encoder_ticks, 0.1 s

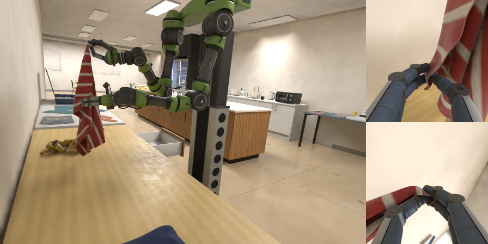R joints -34 8 123 -54 -71 58, 604 -108 1444, 77 -46 43, -53 -10 84, 0, tips 0 -3 144, 12 1 146, -12 2 146. L joints -9 7 91 72 -67 14, 650 -18 1164, 83 -53 -18, -55 -82 -15, 0, tips 0 5 145, 12 -3 147, -12 -4 147. Torso joints 835. Base. Camera 784 1032 1309, -54 -81 -21, -84 54 7
1661,2142,3444,1435,1242,2709,0,0,-3,144,12,1,146,-12,2,146,1950,2125,3078,2870,1281,2202,0,0,5,145,12,-3,147,-12,-4,147,835,0,0,2048

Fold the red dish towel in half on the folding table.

1681,2122,3493,1511,1218,2618,0,0,21,128,12,-19,134,-12,-19,134,1979,2097,3185,2743,1235,2245,0,0,-23,127,12,20,134,-12,20,134,835,0,0,2048
